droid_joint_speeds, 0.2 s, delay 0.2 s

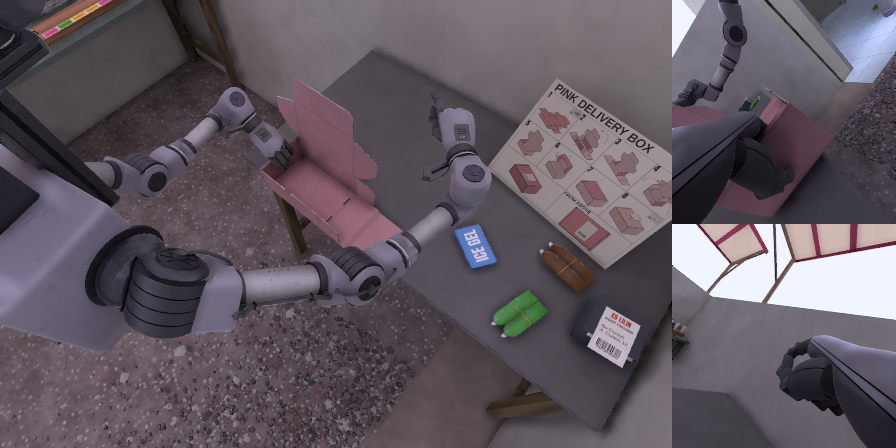R joints 39 30 45 -70 56 96, 704 -374 1072, 59 49 -65, 58 31 76, 0, tips 32 78 94, 26 110 121, 5 40 64, -11 37 58, -27 36 54. L joints 33 -2 53 -133 91 61, 540 28 848, 18 -25 -95, 40 90 -16, 4, tips 16 -41 122, 22 -60 125, 5 -59 125, -12 -57 121, -30 -56 109. Torso joints 483. Base. Camera 27 -536 1810, 38 28 -88, 50 -86 -6

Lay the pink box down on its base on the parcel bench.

[0.00, 0.00, 0.00, 0.00, 0.00, 0.00, 1.00, 0.000, 0.000, 0.000, 0.000, 0.000, 0.000, 0.000, 0.000, 0.000, 0.000, 0.000, 0.000, 0.000, 0.000, 0.000, 0.00, 0.00, -0.03, 0.00, -0.02, -0.02, 1.00, 0.000, 0.000, 0.000, 0.000, 0.000, 0.000, 0.000, 0.000, 0.000, 0.000, 0.000, 0.000, 0.000, 0.000, 0.000, 0.000, 0.000, 0.000, 0.00]
